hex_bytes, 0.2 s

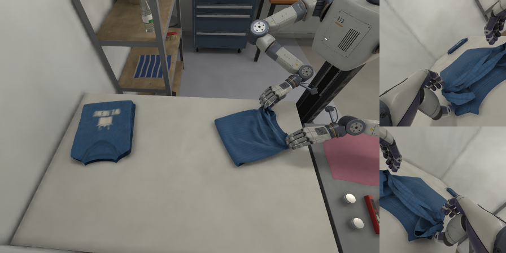R 393 780 623, -43 88 -22, -78 -48 -41, 51, tips 15 14 124, 21 80 125, 4 80 125, -13 80 122, -27 83 109. L 458 782 410, -48 88 -6, 87 48 12, 51, tips 15 -14 124, 21 -80 125, 4 -80 126, -13 -81 122, -27 -83 109. Base. Camera 1641, -2 84 54, 100 2 0

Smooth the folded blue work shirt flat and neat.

7F98157968B880C80876F8008008008008008008008008008008008008008008007FF7F879375B8027FE758800800800800800800800800800800800800800800800800800800
